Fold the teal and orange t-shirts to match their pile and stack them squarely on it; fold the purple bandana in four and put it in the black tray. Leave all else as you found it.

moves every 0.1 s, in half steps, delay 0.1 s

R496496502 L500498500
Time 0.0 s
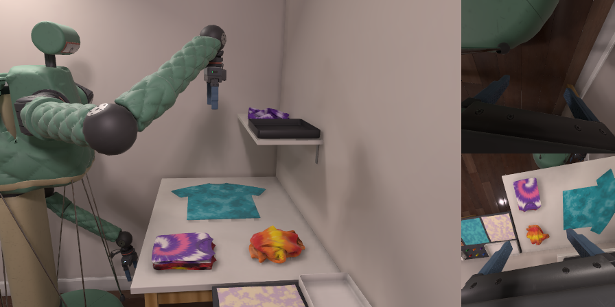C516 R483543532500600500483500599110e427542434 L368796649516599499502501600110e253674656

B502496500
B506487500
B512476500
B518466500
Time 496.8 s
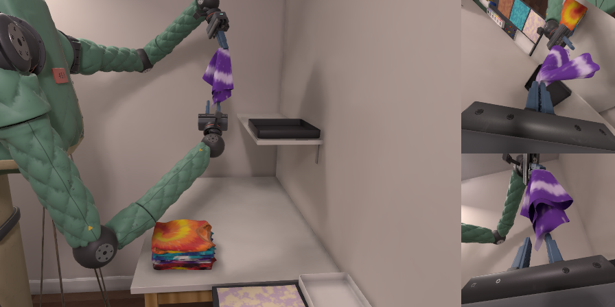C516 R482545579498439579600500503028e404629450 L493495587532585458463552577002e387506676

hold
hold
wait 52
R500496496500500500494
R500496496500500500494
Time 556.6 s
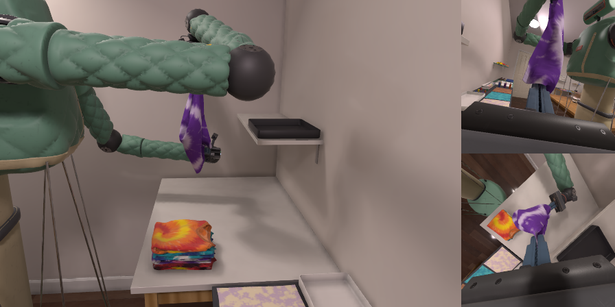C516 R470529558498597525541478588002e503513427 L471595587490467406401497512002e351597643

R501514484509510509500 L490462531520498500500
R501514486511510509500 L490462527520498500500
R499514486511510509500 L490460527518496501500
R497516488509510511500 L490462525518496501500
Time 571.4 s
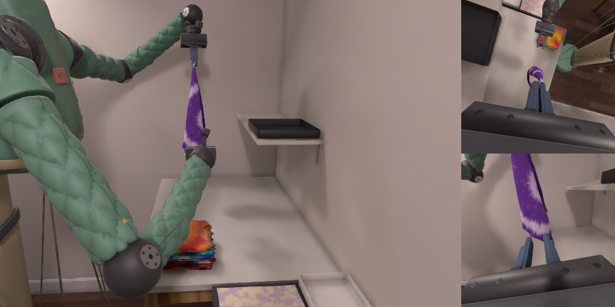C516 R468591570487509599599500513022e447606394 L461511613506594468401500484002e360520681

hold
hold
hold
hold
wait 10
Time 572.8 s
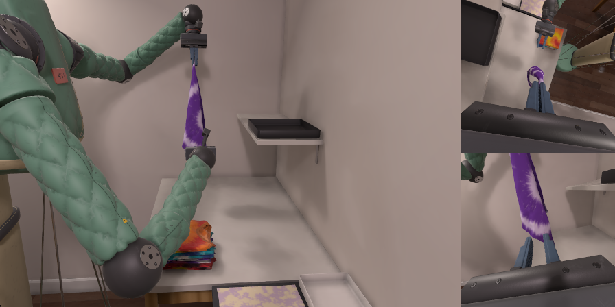C516 R468591570487509599599500513022e447606394 L461511613506594468401500484002e360520681

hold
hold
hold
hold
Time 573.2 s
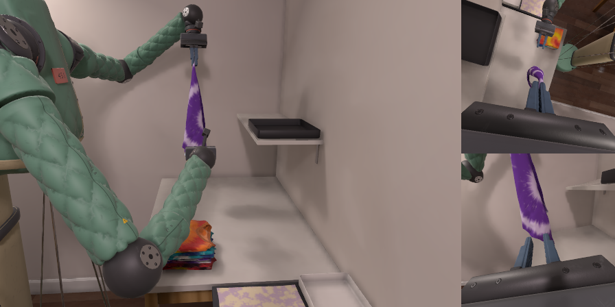C516 R468591570487509599599500513022e447606394 L461511613506594468401500484002e360520681

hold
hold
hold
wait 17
R498496498502500500496 L498496496502502500500e508500499
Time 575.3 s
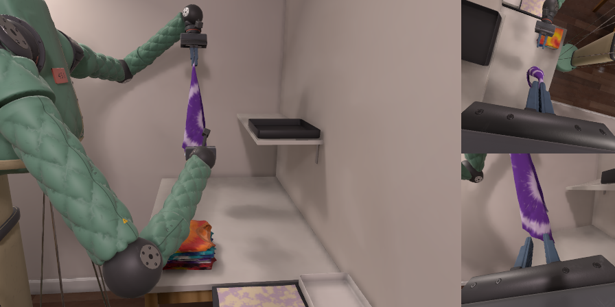C516 R468591570487509599599500513022e447606394 L461511613506594468401500484002e360520681

L498496496502506498500e506492500
R496496498 L498496496500508498500e506492500
R496496500 L498496496500512496500e506496500
L500496496502516494500
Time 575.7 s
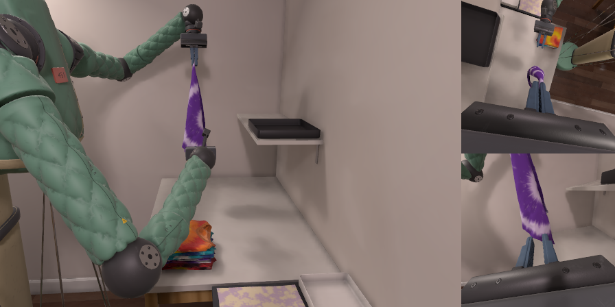C516 R468590570487509599599500513018e446606394 L461511613505595468401501488002e359517681

R498494500502500500500 L502496496502518494500
R496494500 L502498496502520494500
R496496502 L500498496502520494500
R496496502502500500500 L500496496502520494500
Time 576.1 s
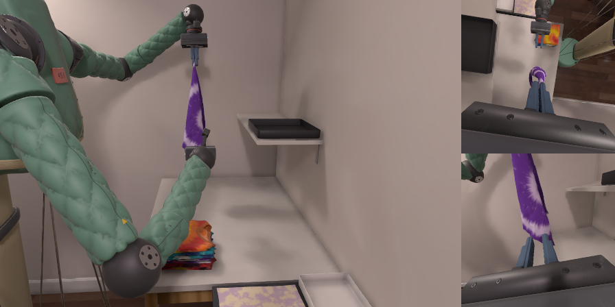C516 R468590570487508599599500513018e446606395 L461511613505595468400506503002e360518681

R496494500 L500496496502520494500
R496494500 L500496496502518496500
R496494502502502500500 L500496496504518496500e514498499
L500496496504520494500e504486502
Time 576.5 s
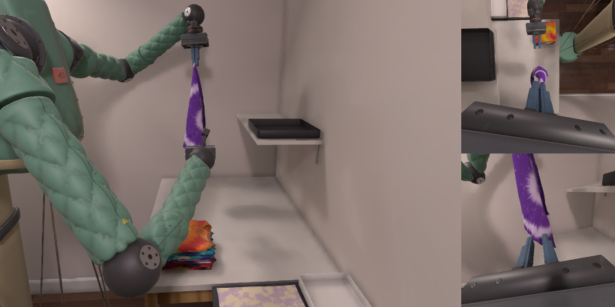C516 R467590571487507599599500513018e446607396 L462511613504595469402510518002e362518681

R496494500502500500500 L500496496502520494500
L500496496502520494500
R498496502 L500496496502520494500
R498496502 L500496496502520494500
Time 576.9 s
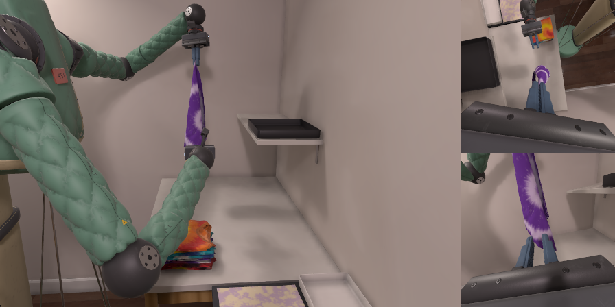C516 R467589572488506599599500512018e446608396 L462511612503595470406514532002e362517681

R496494500502500500500 L500498496502520494500
R496494500 L500498496502518494500
R496494500502502500500 L500496496502518494500
R496494500 L500496496502520494500
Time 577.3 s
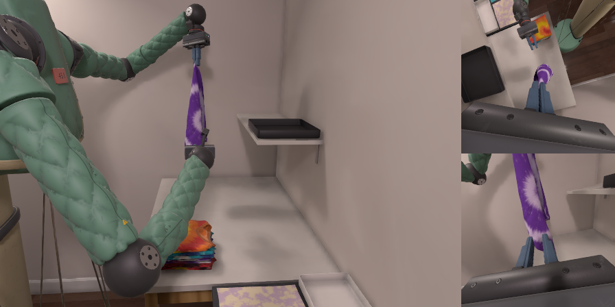C516 R467589573488505599599499512018e445608397 L463511612503595470413517546002e363518680

R496496500 L502496494502520496500e512496499
R496496502502500502500 L502496496502520496500e504486502
L500496496502520494500
R496496500502500500500 L500496496502520494500
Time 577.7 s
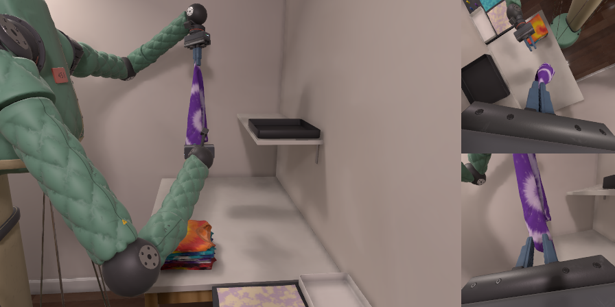C516 R467589574488504599599500512018e444608398 L464511612502596471422520559002e364516681

R496494502 L500496496502520494500
L502496496502518494500
R498494500 L500496496502518494500
R498494500502500500500
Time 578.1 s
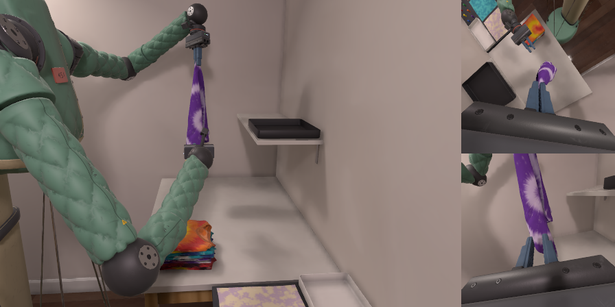C516 R467588574488503599599500512018e444609398 L464511612502596471432523570002e365517680

R496496498 L498496496
L498496496502500500500
hold
hold
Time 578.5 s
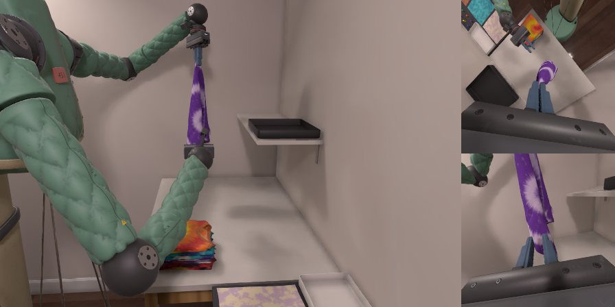C516 R466588575488502599599500512018e444609399 L464511612502596472434523572002e366517680

R498496500 L498496498500508498500
L500496498502518494500
R496494500502502500500 L500496496502520494500
R496494500 L500496496502520494500e508496499
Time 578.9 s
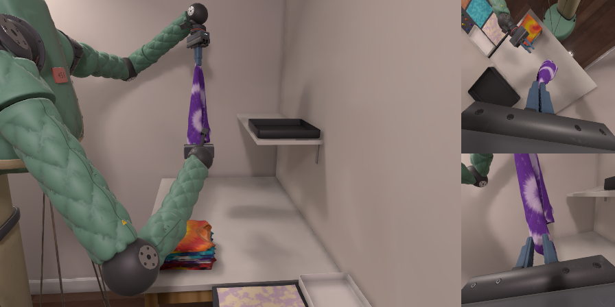C516 R467588575489502599599500512018e444609399 L465511612503596472441524577002e366517680

R496494502 L502498496502520494500e502486502
L500496496502520494500
R496494500502500500500 L500496496502520494500
R496496500 L502496496502520494500
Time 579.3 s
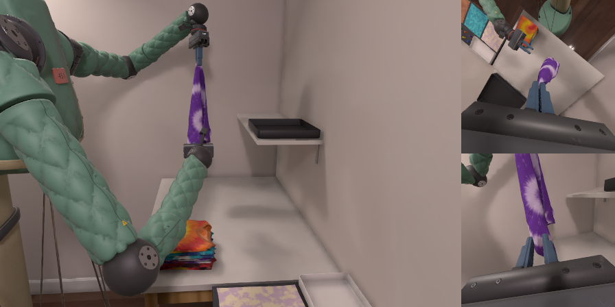C516 R466588576489501599599500511018e444610400 L465511612503596473455525585002e366515680

R496496502 L502496496502518494500
R498496500502500500500 L500496496502518494500
R498494500 L500498496502520494500
R496496500 L500496496504520494500
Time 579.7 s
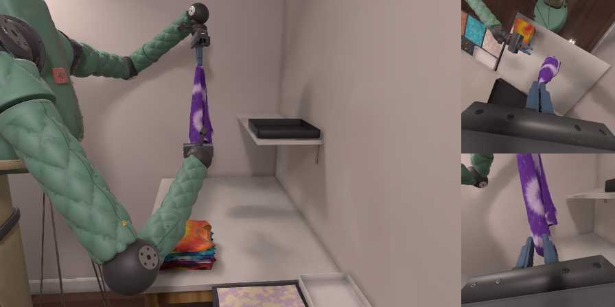C516 R466587577489500599599500511018e443610401 L466511612503596473469526591002e367516680

R496496502 L500496496504520496500
R496496500502502500500 L502496496502520496500
R496494500 L502498496502520494500
R496494502 L500496496502520494500e506502500
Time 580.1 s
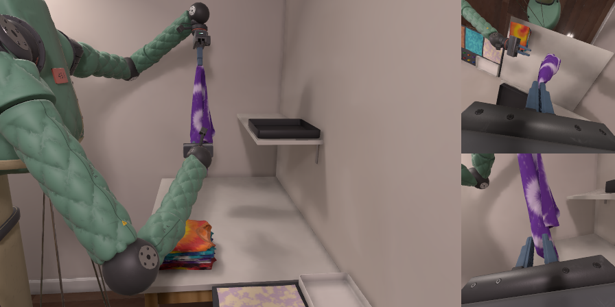C516 R466587577490499599599500510018e443611401 L467511612503597474484526595002e369517680

R496494502502500500500 L500496496502520494500e504490500
R496494500 L502496496502520494500e500486502
R496494500 L500496496502520494500
R496496500502500500500 L500496496502518494500
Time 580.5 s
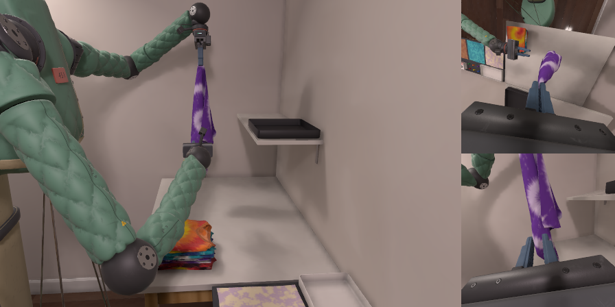C516 R465587578490498599599500510018e443611402 L467511612503597475500525597002e368514680

R498494502 L502496496502518494500
R498494502 L502496496502520494500
L500496496502518494500
R496496498502500502500 L500496496502514496500
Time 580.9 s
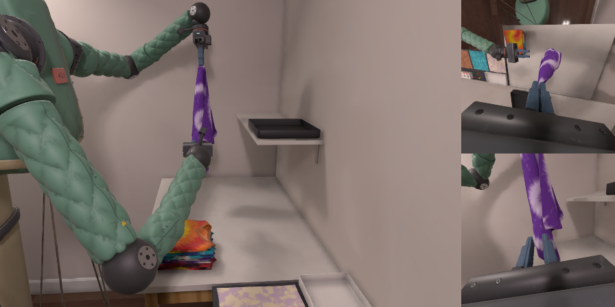C516 R465586579490498599599499510018e442611403 L468511612504597475515524596002e368515680

R496496498 L498496496502510498500
L498496496502508498500
R498496498
hold
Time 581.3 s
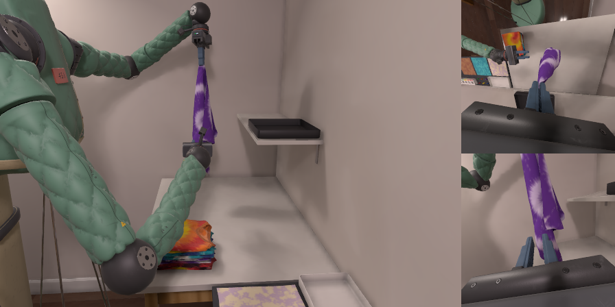C516 R465586579490497599599500510018e442612404 L468511611504597476522522595002e369515680

hold
hold
hold
hold
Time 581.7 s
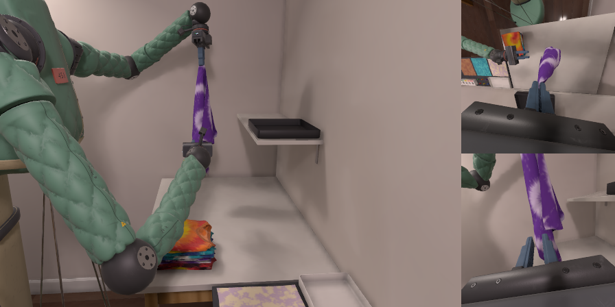C516 R465586579490497599599500510018e442612404 L468511612504597476522522595002e369515680

hold
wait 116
R498496498500500498503 L498496496500498500500
L496496496500496500500
R500496500 L496496496500492502500
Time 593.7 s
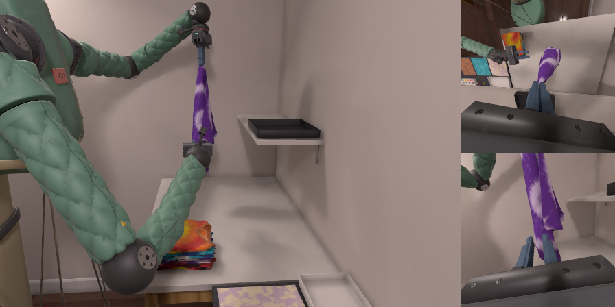C516 R465586579490497599599499510021e442612404 L468511611504597476521522595002e369515680

R500496500500500500495 L494496494498488502500
R500496502 L492496495498486504500
R500496502498500500500 L492496495498484504500
R500494502 L492496495498484504500
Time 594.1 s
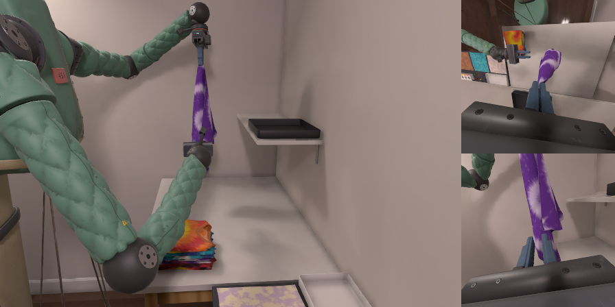C516 R466586580490497599599500510016e443611404 L467511611504597476510524597002e368514680

R502494500500498500500 L492496495500484504500
R502496500500498500500 L491496493500484504500
R500496502 L491496493498484504500
R500496502498500500500 L492496495498484504500
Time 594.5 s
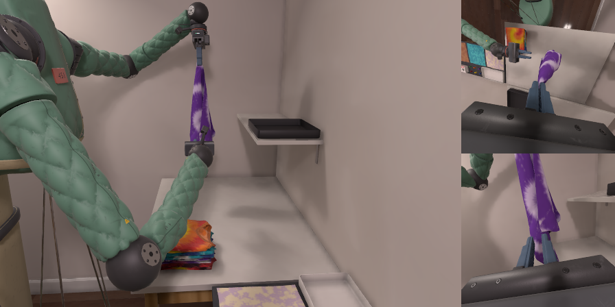C516 R467586581489498599599500511016e444611405 L466511610504597475497525597002e367514681

R500496502 L490496495498484504500
R500496502500498500500 L492496495498484504500
R500496502 L492498495498482504500
R502496500498498498500 L492496495500482504500
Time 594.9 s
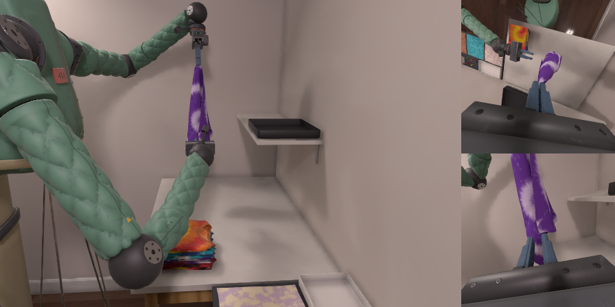C516 R467586582488498599599500512016e445611406 L464511610504597475484526595002e365513681

R502494500 L492496495500484504500
R502494502 L491496493498484504500
R502496502 L491496493498484504500
R502496502 L492496495498482504500
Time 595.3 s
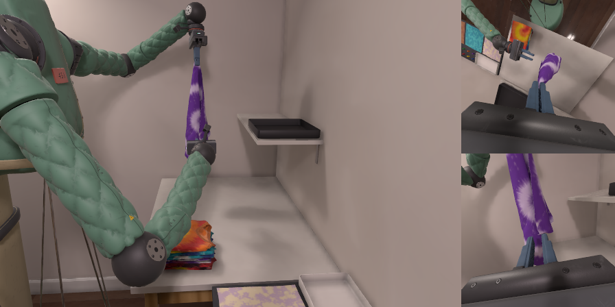C516 R468585583487500599599499513016e446610407 L463511609504597475472526592002e364512681

R500496502498498500500 L492496495498482504500
R500494502 L490496495498484504500
R500494502 L492496495498484504500
R500496500 L491496493500484504500
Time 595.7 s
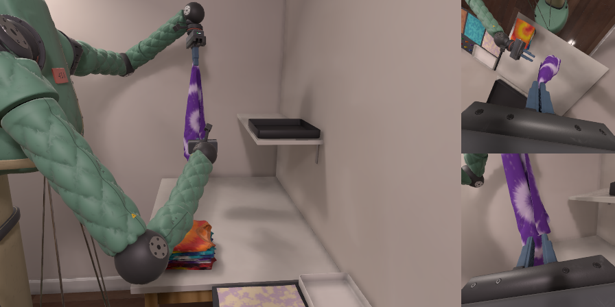C516 R469585584486500599599500514016e448609408 L462511609504596474459526587002e362511681

R502496500 L491496493500484504500
R502496502498498500500 L492496495498484504500
R502496502 L492496495498482504500
R502496502 L492496495498482504500
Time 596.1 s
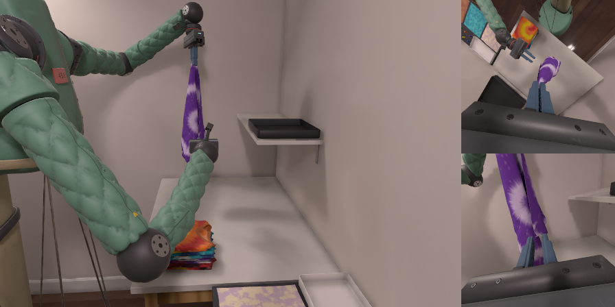C516 R470585585485501599599500515016e449608409 L460511608504596474447525581002e360511682

R502496502 L492496495498484504500
L492496495498484504500
R500494500498498500500 L492496495500484504500
R502494502 L492496495500484504500
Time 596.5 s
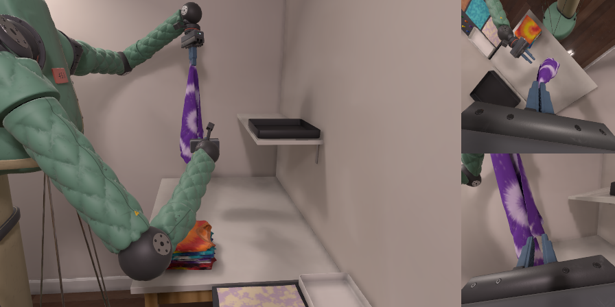C516 R470585585485502599599500515016e450608410 L459511608504596473437523574002e359510682

R502496502 L491496493498484504500
R500498502 L491498493498482504500
R500496502500500498500 L492496495498482504500
R500494500498498498500 L492496495498484504500
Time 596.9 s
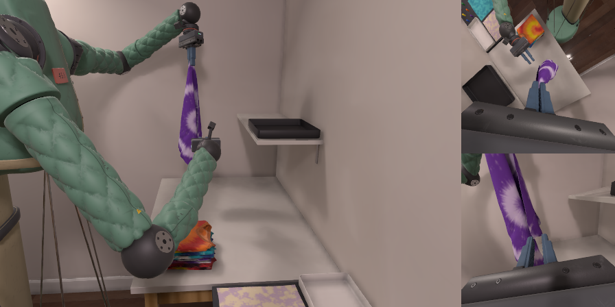C516 R471585586485502599599500515016e450607411 L458511608505596473427522565002e357509682

R502494500 L492496495498484504500
R502496500 L494496494500486504500
R500496502 L494496494500488504500
R500496500 L494496494500492502500
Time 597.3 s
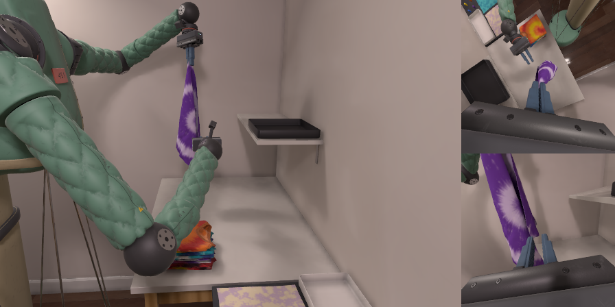C516 R472584587484503599599500516016e451606412 L457511607505596473420520556002e357509682

L494496496500494502500
R498496498
R498496498
hold
hold
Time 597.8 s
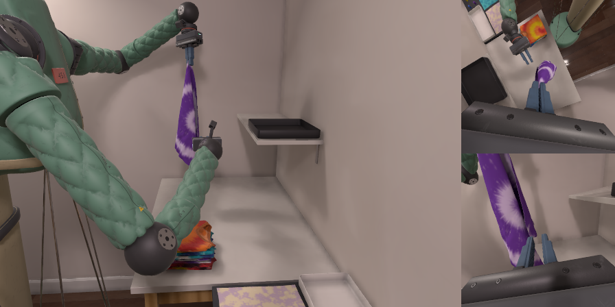C516 R472584587484503599599500516016e452606412 L456511607504596473418519554002e356508682

hold
hold
hold
hold
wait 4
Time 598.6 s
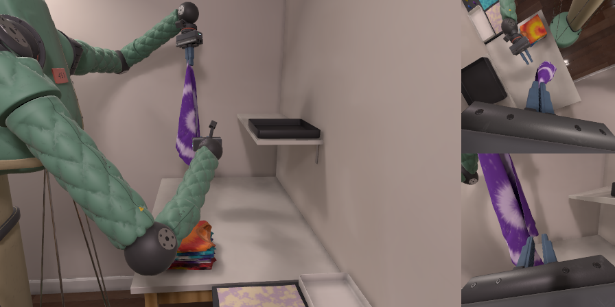C516 R472584587484503599599500516016e452606412 L456511607504596473418519554002e356508682

hold
hold
hold
hold
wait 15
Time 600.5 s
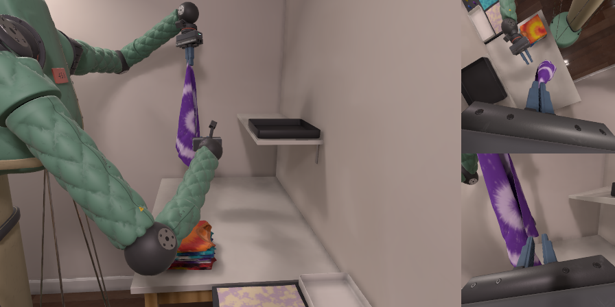C516 R472584587484503599599500516016e452606412 L456511607504596473418519554002e356508682

hold
hold
hold
hold
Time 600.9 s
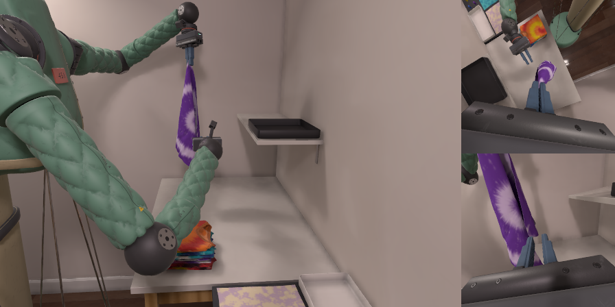C516 R472584587484503599599500516016e452606412 L456511607504596473418519554002e356508682

hold
hold
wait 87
R496496496498500500500
R496494496
